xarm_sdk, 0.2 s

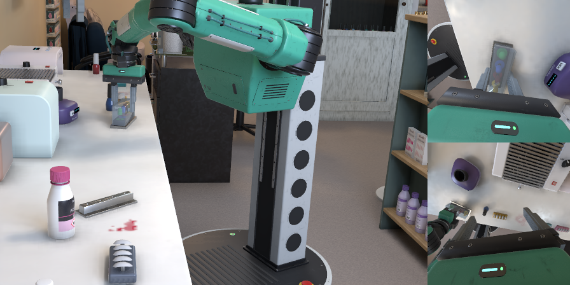R 471 -334 1060, 0 0 -100, 0 -100 0, 110. L 415 -84 828, 0 1 -100, 78 -62 0, 38. Base. Camera 1091 1423 1218, -53 -80 -28, -84 54 5
right.set_servo_cartesian([471.0, -334.4, 1059.9, -179.9, 0.1, 0.0])
right.set_gripper_position(850)
left.set_servo_cartesian([414.9, -84.1, 827.5, -180.0, -0.4, 51.5])
left.set_gripper_position(296)
base.move(0.0, 0.0, 0.0)

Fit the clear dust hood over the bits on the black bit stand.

right.set_servo_cartesian([471.2, -334.6, 1059.8, -180.0, 0.1, 0.0])
left.set_servo_cartesian([414.2, -83.8, 826.7, -179.8, -0.5, 51.5])
left.set_gripper_position(435)
